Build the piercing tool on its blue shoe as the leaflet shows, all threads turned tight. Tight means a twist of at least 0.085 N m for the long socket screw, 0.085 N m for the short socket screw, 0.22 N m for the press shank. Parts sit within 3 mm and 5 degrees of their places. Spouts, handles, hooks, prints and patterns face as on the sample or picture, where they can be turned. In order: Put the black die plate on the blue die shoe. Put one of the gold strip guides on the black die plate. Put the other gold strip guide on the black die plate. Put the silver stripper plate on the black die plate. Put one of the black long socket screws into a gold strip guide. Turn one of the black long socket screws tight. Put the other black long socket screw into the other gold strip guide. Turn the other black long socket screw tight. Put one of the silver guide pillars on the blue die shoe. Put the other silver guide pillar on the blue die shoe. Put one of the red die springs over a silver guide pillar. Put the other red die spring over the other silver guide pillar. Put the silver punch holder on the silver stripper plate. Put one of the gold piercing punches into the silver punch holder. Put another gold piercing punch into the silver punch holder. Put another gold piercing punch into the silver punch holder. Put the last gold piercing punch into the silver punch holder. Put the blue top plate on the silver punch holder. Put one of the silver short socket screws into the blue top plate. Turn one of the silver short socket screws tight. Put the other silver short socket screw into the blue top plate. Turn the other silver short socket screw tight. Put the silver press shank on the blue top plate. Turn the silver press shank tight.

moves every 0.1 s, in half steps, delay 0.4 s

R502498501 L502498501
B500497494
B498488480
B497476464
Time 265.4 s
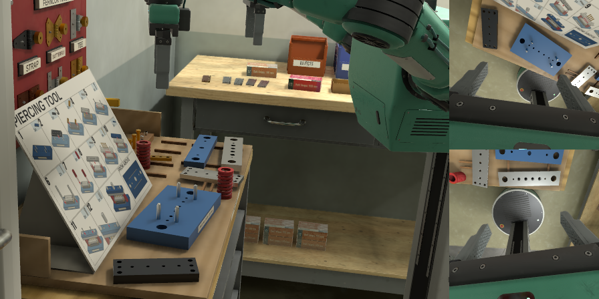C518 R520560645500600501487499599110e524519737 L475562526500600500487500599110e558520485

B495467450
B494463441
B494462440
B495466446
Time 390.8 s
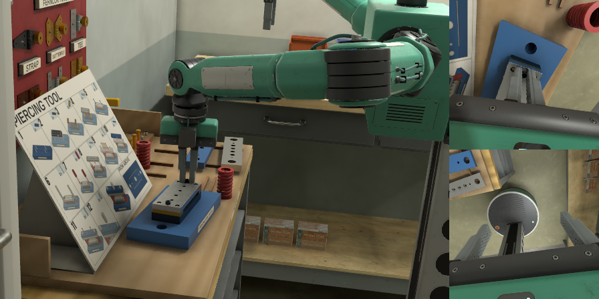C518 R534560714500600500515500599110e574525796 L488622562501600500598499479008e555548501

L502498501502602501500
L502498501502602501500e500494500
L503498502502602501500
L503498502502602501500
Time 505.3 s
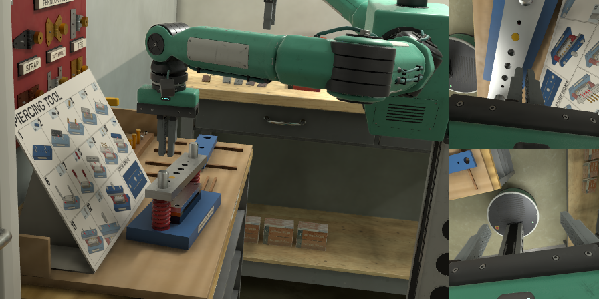C518 R534560714500600500515500599110e574525796 L475604556501600500401501513006e551544503

L469504600502500501504e430482568
L468506601
L469508600
L470510601
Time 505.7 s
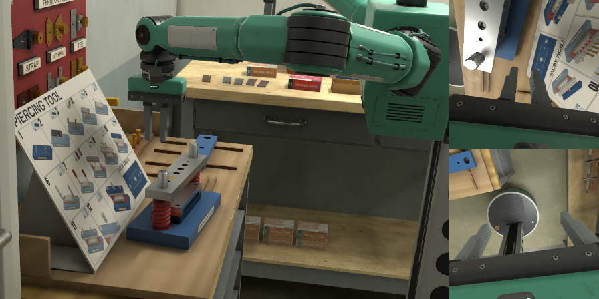C518 R534560714500600500515500599110e574525796 L468604578500600500401500513020e536537515

L470510601
L469514600e444500590
L469518600500500500503e449502593
L469520595
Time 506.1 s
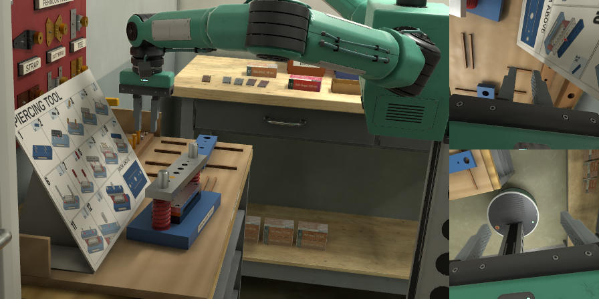C518 R534560715500600500515500599110e574525796 L460606601500600500401500513024e521535532

L471524592
L476532578
L482534558
L491530530
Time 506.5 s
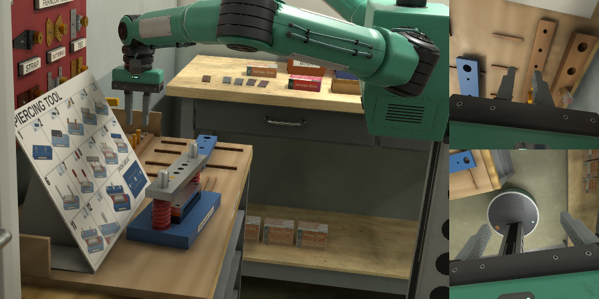C518 R534560715500600500515500599110e574525796 L453610623501600500401501512027e510536552

L499526509
L501514498
hold
hold
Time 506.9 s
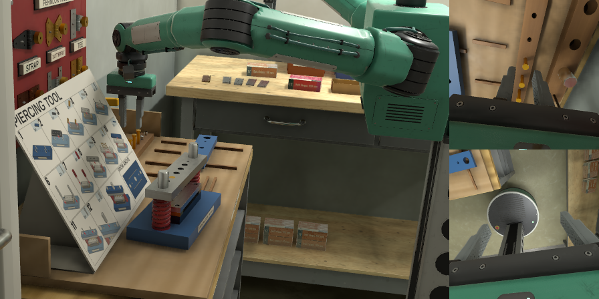C518 R534560715500600500515500599110e574525796 L448618636501600500401501513027e504541565

hold
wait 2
L502498497
hold
L502498497
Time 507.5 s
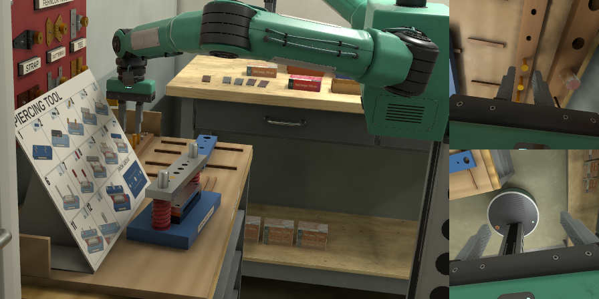C518 R534560715500600500515500599110e574525796 L448620636501600500401501513027e504542565

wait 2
L501510498
L501522498
L501526498
L501520498
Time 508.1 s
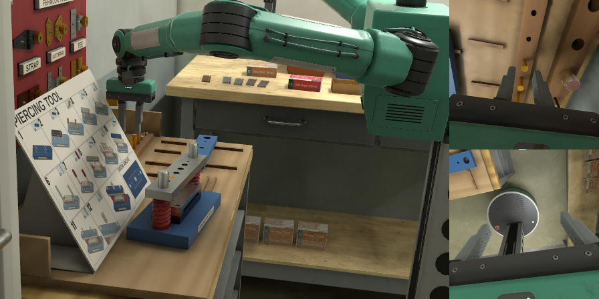C518 R534560715500600500515500599110e574525796 L448620636501600500401501513027e504542565

hold
L503502499
L503498499502500501473
hold
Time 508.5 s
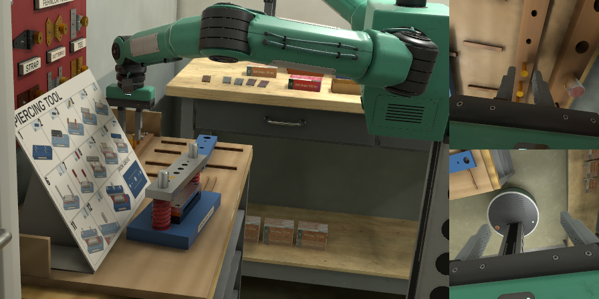C518 R534560715500600500515500599110e574525796 L448625636501600500401501513027e504545565

hold
hold
hold
hold
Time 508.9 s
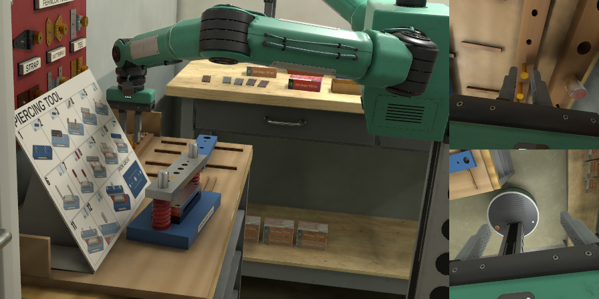C518 R534560715500600500515500599110e574525796 L448625636500600500401500513010e504545565

L501492498
L501486498
L503474499
L505464496
L507456483e507474490
L514452466
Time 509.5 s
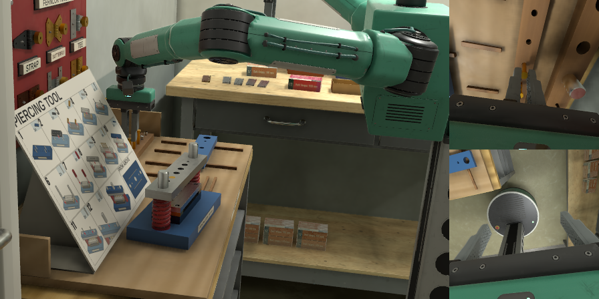C518 R534560715500600500515500599110e574525796 L448624636500600500401500513010e504545564

L524450444
L530452424
L533456412
L536462408498500499500
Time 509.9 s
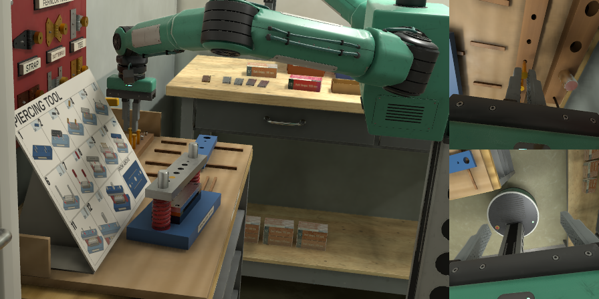C518 R534560715500600500515500599110e574525796 L449615632500600500401500513010e506539560

L536464408
L537466409e551486426
L537468409
L537470407
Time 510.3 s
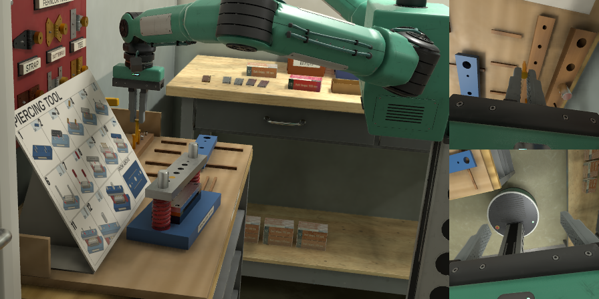C518 R534560715500600500515500599110e574525796 L456606614500600500401500513010e515535542

L538474405
L537474407
L537474407
L537476407e565512443
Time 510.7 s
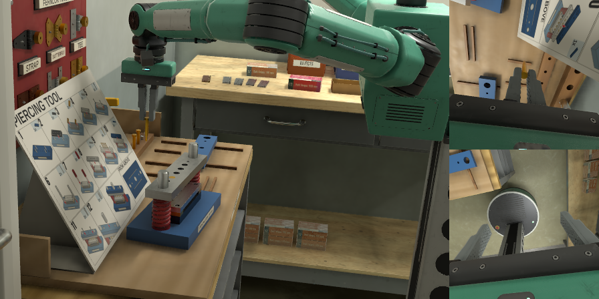C518 R534560715500600500515500599110e574525796 L464599594500600500401500513010e527533525

L538480405e564516449
L538482405e564524452
L536486408e564528456
L535492413e559530463
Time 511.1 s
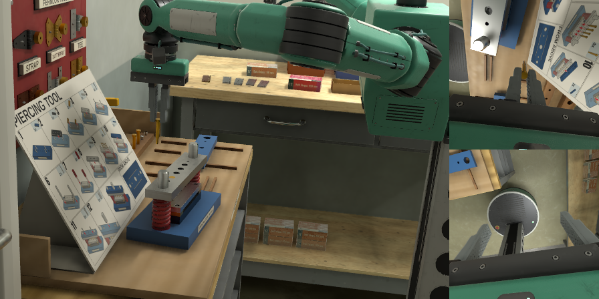C518 R534560714500600500515500599110e574525796 L472594572500600500401500513010e542536511

L529504428e548528472
L522514450e535524480
L514520473e520516489
L507522490e508506496
